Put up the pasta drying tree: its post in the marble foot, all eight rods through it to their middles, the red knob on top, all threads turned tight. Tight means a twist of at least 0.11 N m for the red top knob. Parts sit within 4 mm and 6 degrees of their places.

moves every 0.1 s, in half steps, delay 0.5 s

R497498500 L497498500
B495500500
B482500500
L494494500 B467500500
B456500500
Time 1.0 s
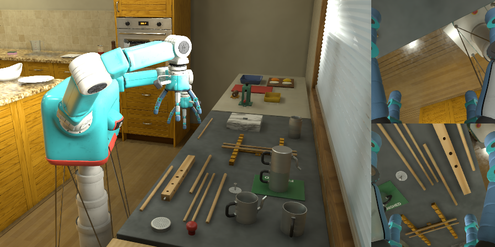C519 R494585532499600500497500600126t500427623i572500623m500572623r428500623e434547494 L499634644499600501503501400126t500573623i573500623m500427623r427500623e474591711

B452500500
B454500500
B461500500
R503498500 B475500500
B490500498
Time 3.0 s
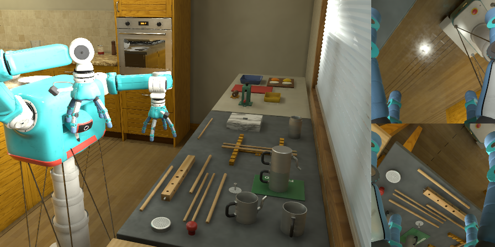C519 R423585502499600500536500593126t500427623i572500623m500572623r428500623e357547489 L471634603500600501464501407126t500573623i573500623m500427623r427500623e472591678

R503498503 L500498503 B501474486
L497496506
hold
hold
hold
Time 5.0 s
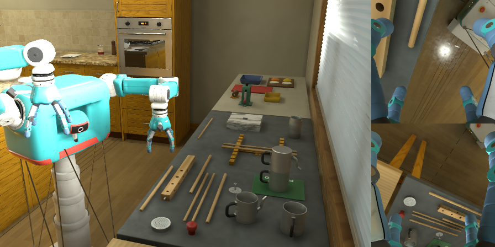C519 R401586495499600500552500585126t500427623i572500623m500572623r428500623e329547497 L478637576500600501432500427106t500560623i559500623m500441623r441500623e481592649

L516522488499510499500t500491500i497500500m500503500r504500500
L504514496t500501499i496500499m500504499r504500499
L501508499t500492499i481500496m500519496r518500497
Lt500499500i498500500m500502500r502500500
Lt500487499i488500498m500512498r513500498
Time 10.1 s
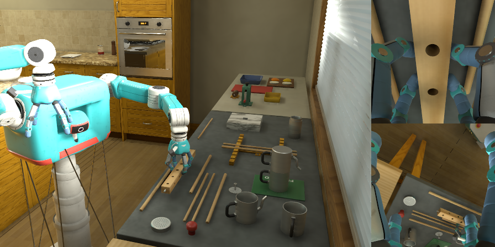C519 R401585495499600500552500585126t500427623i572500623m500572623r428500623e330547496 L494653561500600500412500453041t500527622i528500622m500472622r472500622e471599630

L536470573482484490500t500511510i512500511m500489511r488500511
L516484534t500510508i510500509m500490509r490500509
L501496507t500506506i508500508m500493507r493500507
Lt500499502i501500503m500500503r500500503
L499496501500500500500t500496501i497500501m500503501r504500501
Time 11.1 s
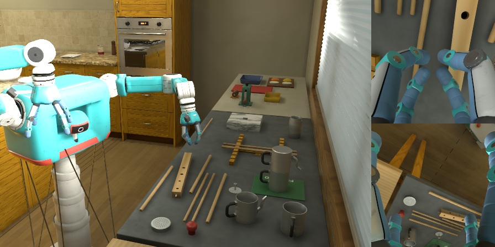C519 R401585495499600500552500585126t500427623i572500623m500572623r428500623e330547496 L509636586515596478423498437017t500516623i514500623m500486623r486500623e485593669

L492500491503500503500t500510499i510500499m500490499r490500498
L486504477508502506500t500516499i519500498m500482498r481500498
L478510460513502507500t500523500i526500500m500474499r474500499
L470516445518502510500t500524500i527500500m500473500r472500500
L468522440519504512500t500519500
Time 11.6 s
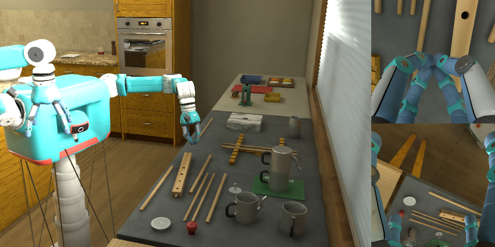C519 R401585495499600500552500585126t500427623i572500623m500572623r428500623e330547496 L509636586515596478423498437004t500508624i508500624m500492624r492500625e485593668

L468530440519504512500
L473532451515504510500i505500500m500495500
L480528467510502507500
L488524481507500504500
L493520493
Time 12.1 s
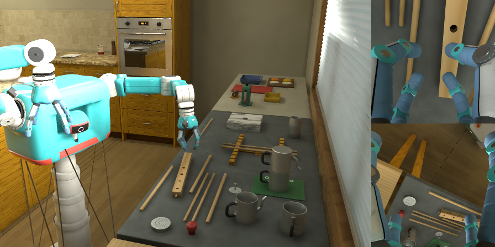C519 R401585495499600500552500585126t500427623i572500623m500572623r428500623e330547496 L504639578509599487422499438047t500530623i530500623m500470623r470500623e483593655

L496510498
L499502501
hold
hold
L499508501
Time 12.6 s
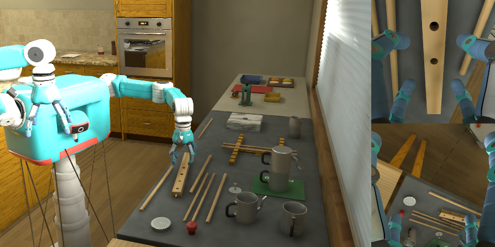C519 R401585495499600500552500585126t500427623i572500623m500572623r428500623e330547496 L498647567500600500420500440069t500542623i541500623m500459623r459500623e475596635

L499520501
L499530501
L499534501
L499536501
L499530501
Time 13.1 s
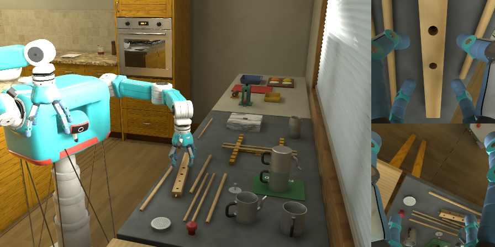C519 R401585495499600500552500585126t500427623i572500623m500572623r428500623e330547496 L497649566500600500420500440069t500542623i541500623m500459623r458500623e474597635

L499520501
L499512501
L500504500
hold
hold
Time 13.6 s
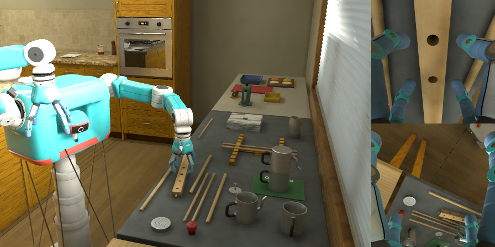C519 R401585495499600500552500585126t500427623i572500623m500572623r428500623e330547496 L497658566500600500420500440069t500542623i541500623m500459623r458500623e474601635

Lt500496500i496500500m500504500r504500500
Lt500495500i495500500m500505500r505500500
Lt500495500i495500500m500505500
Lt500495500i495500500m500505500r505500500
L499498501t500495500i495500500m500505500r505500500
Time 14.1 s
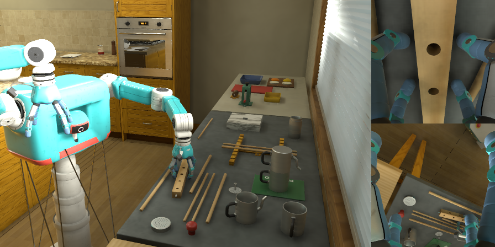C519 R401585495499600500552500585126t500427623i572500623m500572623r428500623e330547496 L498662566500600500420500440069t500542623i541500623m500459623r458500623e474603635

Lt500495500i495500500m500505500r505500500
Lt500494500i495500500m500505500r505500500
Lt500495500i495500500m500505500r505500500
Lt500499500i495500500m500505500r505500500
L499496501i499500500m500501500r505500500
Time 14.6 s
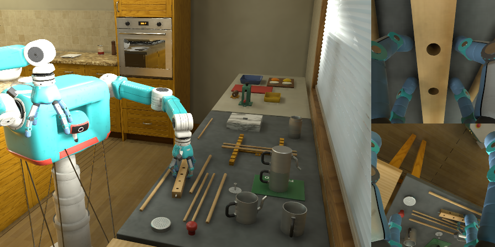C519 R401585495499600500552500585126t500427623i572500623m500572623r428500623e330547496 L498662566500600500420500440059t500536623i536500623m500464623r463500623e474603635

Lt500493498i492500498m500508498r507500498
Lt500482493i477500490m500523490r522500491
Lt500473488i465500481m500535481r534500482
Lt500473486i463500478m500537478r536500479
Lm500535479r534500480
hold
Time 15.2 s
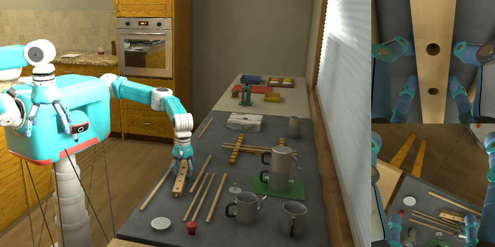C519 R401585495499600500552500585126t500427623i572500623m500572623r428500623e330547496 L498662566500600500420500440048t500531624i531500624m500470624r470500623e474603635

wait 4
L499494501
hold
hold
hold
L499484501
L499470501
L497454503
L500442506
L508436517494498497500
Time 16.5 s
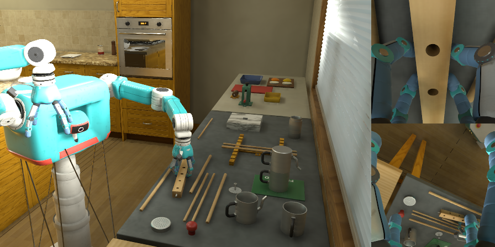C519 R401585495499600500552500585126t500427623i572500623m500572623r428500623e330547496 L497662566500600500420500440041t500527622i528500622m500472622r473500622e474603635

L513434531492494494500
L524436552487488493500
L531438564482486490500
L536442573479484487500
L539446579478482485500
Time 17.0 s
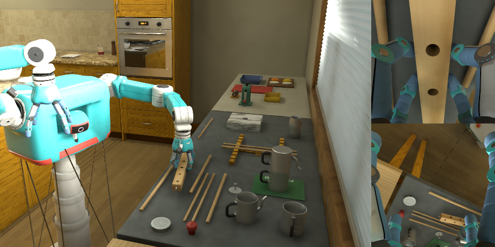C519 R401585495499600500552500585126t500427623i572500623m500572623r428500623e330547496 L498653567500600500420500440041t500527622i528500622m500472622r473500622e475599636

L542452585478482485500
L543460586478482485500
L546466589478482485500
L547472590476484487500
L547476590478484485500
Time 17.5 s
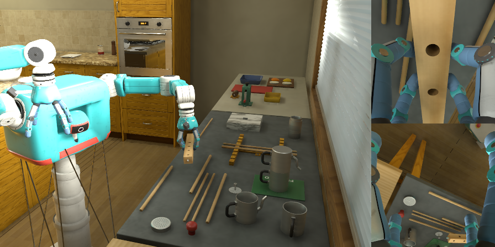C519 R401585495499600500552500585126t500427623i572500623m500572623r428500623e330547496 L506637581510599487427498431041t500527622i528500622m500472622r473500622e483591658

L546476592479482487500
L546476592478482485500
L547476590478482485500
L546478589478482485500
L547478590478482485500
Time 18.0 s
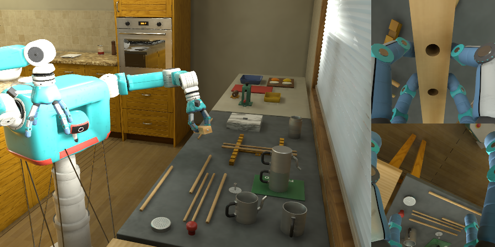C519 R401585495499600500552500585126t500427623i572500623m500572623r428500623e330547496 L519627604527591468439490421041t500527622i528500622m500472622r473500622e484589690

L547476590478482485500
L547476590478482485500
L547478590478482485500
L547476590476482484500
L547476590478482485500
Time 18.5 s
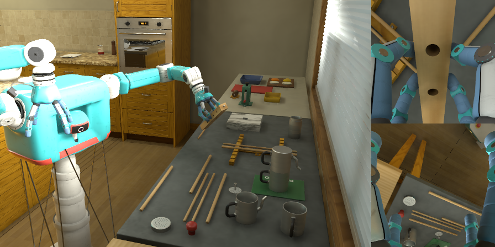C519 R401585495499600500552500585126t500427623i572500623m500572623r428500623e330547496 L533622629546577456452480415041t500527622i528500622m500472622r473500622e474588715

L547478590478482485500
L549478589478482485500
L549478589478482485500
L549478589476482484500
L547478588478482485500
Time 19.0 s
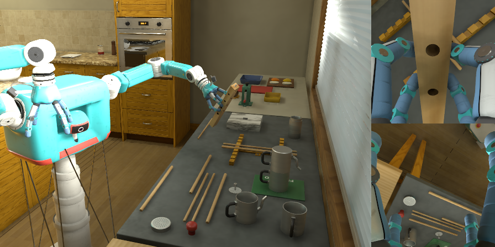C519 R401585495499600500552500585126t500427623i572500623m500572623r428500623e330547496 L547616653564559450463467413041t500527622i528500622m500472622r473500622e461583731

L546476583479484487500
L543478578479484487500
L545480582481484485500
L546478586479482484500
L547478588476482484500
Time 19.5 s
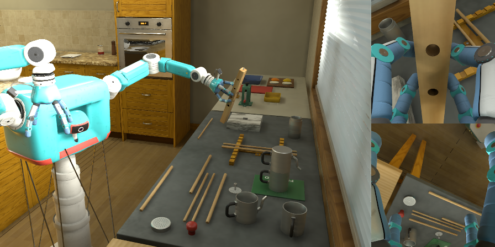C519 R401585495499600500552500585126t500427623i572500623m500572623r428500623e330547496 L561610678579538452472453416041t500527622i528500622m500472622r473500622e454580735

L547478585478482485500t500475487i465500479m501535479
L540488575481484488500
L531498559485488490500m501535479
L522510540489492491500m501535479
L511518523493494496500m501535479
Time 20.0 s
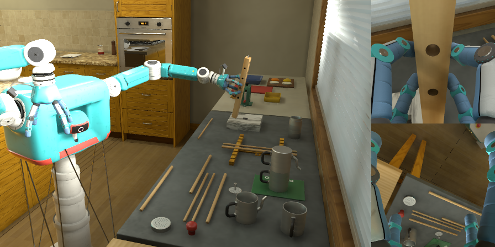C519 R401585495499600500552500585126t500427623i572500623m500572623r428500623e330547496 L575605702590518460478440423041t500527622i528500622m500472622r473500622e456591737

L504518510m501535479
L500512503m501535479r534500479
L499506501m501535479
Lm501535479
Lm501535479
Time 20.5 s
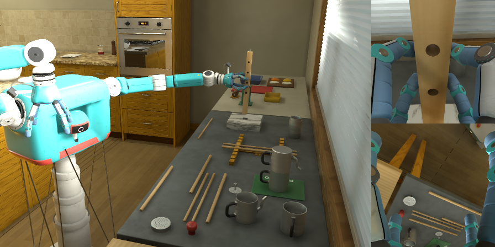C519 R401585495499600500552500585126t500427623i572500623m500572623r428500623e330547496 L585604720595502470480430432041t500527622i528500622m500472622r473500622e462607731

L499496499m501535479
Lm501535479
L497500500m502535479
L497504500m502535479
L497506497m502535479
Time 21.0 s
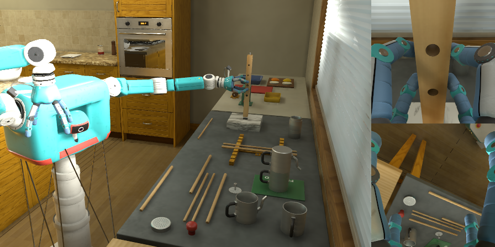C519 R401585495499600500552500585126t500427623i572500623m500572623r428500623e330547496 L586608722596502471481429432041t500527622i528500622m500472622r473500622e463610730

L497508497m502535479
L497508500m502535479
L499508501m502535479
L499506501m502535479
L497506500m502535479
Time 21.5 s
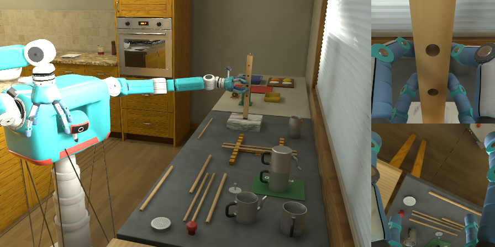C519 R401585495499600500552500585126t500427623i572500623m500572623r428500623e330547496 L586609721596502471481429432041t500527622i528500622m500472622r473500622e463611730

L497508500m502535479
L499508499m502535479
L500508500m502535479
L499508501m502535479
L497506500m502535479
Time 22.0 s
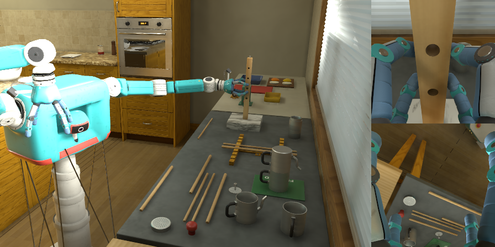C519 R401585495499600500552500585126t500427623i572500623m500572623r428500623e330547496 L586612721596502471481429432041t500527622i528500622m500472622r473500622e462613730

L497506500m502535479
L499508499m502535479
L500508500m502535479
L499508501t500475488m502535479
L497508500m502535479
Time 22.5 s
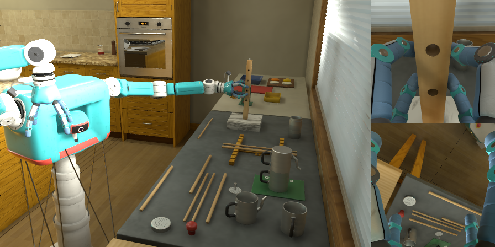C519 R401585495499600500552500585126t500427623i572500623m500572623r428500623e330547496 L586615721596502471481429432041t500527622i528500622m500472622r473500622e462616729

L497508500m502535479
L499506499m502535479
L500506500m502535479
Lm502535479
Lm502535479
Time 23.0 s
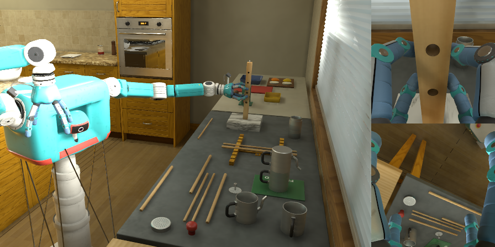C519 R401585495499600500552500585126t500427623i572500623m500572623r428500623e330547496 L586618721596502471481429432042t500527622i528500622m500472622r473500622e463618728

Lm502535479
Lm502535479
L500498500m502535479
Lm502535479
Lm502535479
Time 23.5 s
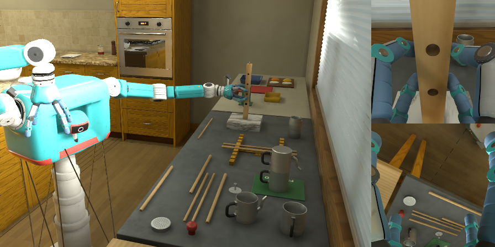C519 R401585495499600500552500585126t500427623i572500623m500572623r428500623e330547496 L586620721596501471481429432042t500527622i528500622m500472622r473500622e463619728

Lm502535479
Lm502535479
Lm502535479
Lm502535479
Lm502535479
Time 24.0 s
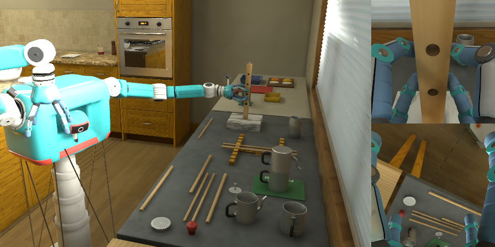C519 R401585495499600500552500585126t500427623i572500623m500572623r428500623e330547496 L586620721596502471481429432042t500527622i528500622m500472622r473500622e463619728

Lt500479490i469499483m502531483r530499483
Lt500491497i486500495m501514495r514500495
Lt500501500i501500500m500499500r499500500
Lt500502500i502500500m500498500r498500500
Lt500502500i503500500m500497500r497500500
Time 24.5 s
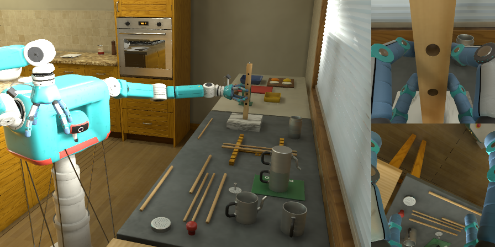C519 R401585495499600500552500585126t500427623i572500623m500572623r428500623e330547496 L586620721596502471481429432042t500527622i528500622m500472622r473500622e463619728

Lt500503500i503500500m500497500r497500500
L499496501t500508500i507500500m500493500r492500500
Lt500509500i508500500m500492500
Lt500505500i505500500m500495500
Li502500500m500498500
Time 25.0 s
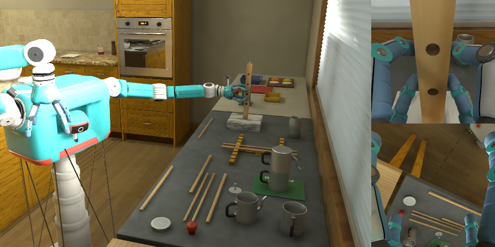C519 R401585495499600500552500585126t500427623i572500623m500572623r428500623e330547496 L586620721596502471481429432046t500529623i530500623m500470623r471500622e463619728

Lt500503500i503500500m500497500r496500500
L489498503i503500500m500497500
L476500506
L461502515
L456504520500500503500t500498500i498500500m500502500r502500500
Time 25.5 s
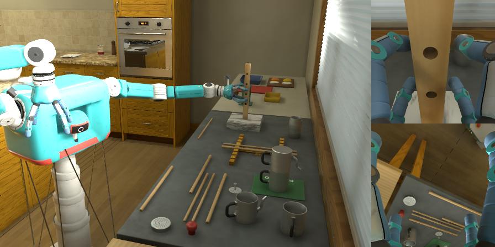C519 R401585495499600500552500585126t500427623i572500623m500572623r428500623e330547496 L586620721596502471481429432063t500538623i538500623m500462623r463500623e463619728

L465512530501500513500t500489500i489500500m500511500r511500500
L482522542504498524500t500488500i488500500m500512500r512500500
L503538550506496536500t500489500i489500500m500511500r511500500
L518544554507494543500t500495499i492500498m500508498r508500499
L512536541507492548500t500499500i499500500m500501500r500500501e542448469
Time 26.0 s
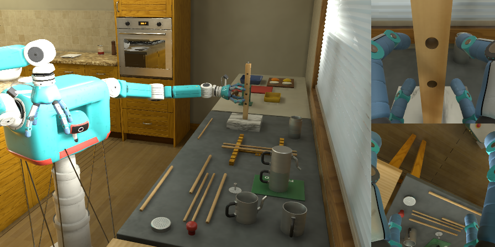C519 R401585495499600500552500585126t500427623i572500623m500572623r428500623e330547496 L581621723596502471481429432068t500541623i540500623m500460623r459500623e458620733

L493524515509492553500t500496499i494500499m500506499r505500499
L465510481510492554500t500487496i483500494m500517494r517500494
L443498452509492553500t500499500i499500500m500501500r502500500
L428496436507492554500i504500502m500496502r497500502
L424492429506492555500r492500503
